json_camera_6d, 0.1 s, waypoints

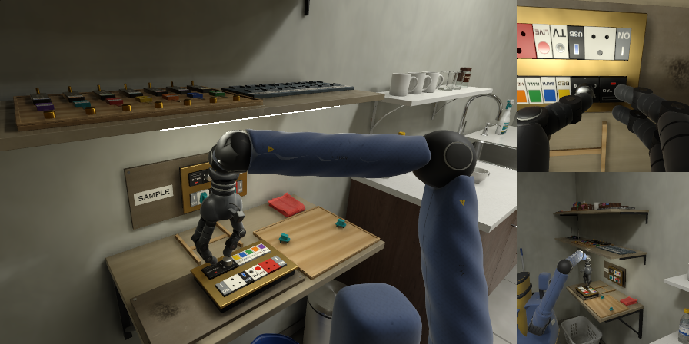R -104 213 817, -10 94 33, -81 12 -57, 27, tips 0 -25 176, 15 24 178, -15 24 178. Base. Camera 602, 2 -93 -38
{"arm": {"position": [-0.104, 0.213, 0.817], "rotation": [0.571, 0.326, -0.753, -0.815, 0.115, -0.568], "gripper": 0.027, "thumb": [0.000, -0.025, 0.176], "index": [0.015, 0.024, 0.178], "middle": [-0.015, 0.024, 0.178]}, "base": [0.000, 0.000, 0.000]}

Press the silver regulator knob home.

{"arm": {"position": [-0.104, 0.224, 0.822], "rotation": [0.571, 0.329, -0.752, -0.816, 0.124, -0.565], "gripper": 0.027, "thumb": [0.000, -0.024, 0.176], "index": [0.015, 0.023, 0.178], "middle": [-0.015, 0.024, 0.178]}, "base": [0.000, 0.001, 0.000]}
